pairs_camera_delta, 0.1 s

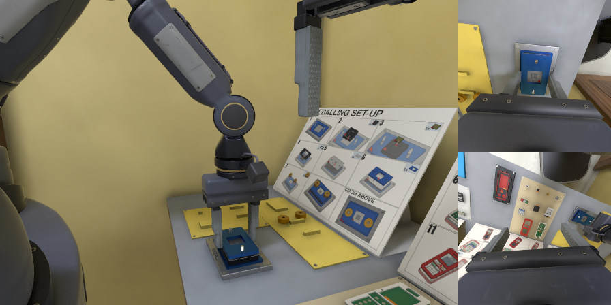R 112 -37 187, 2 98 18, -67 -12 74, 110. L 12 156 477, 2 98 18, -95 7 -29, 55. Base. Camera 1078, -2 -98 -18

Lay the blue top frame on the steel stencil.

R: position x=+1 y=+0 z=+0 rotation rx=+0.0 ry=+0.0 rz=-0.1 | L: position x=+0 y=+0 z=+1 rotation rx=+0.3 ry=+0.0 rz=+0.0 grip=-6
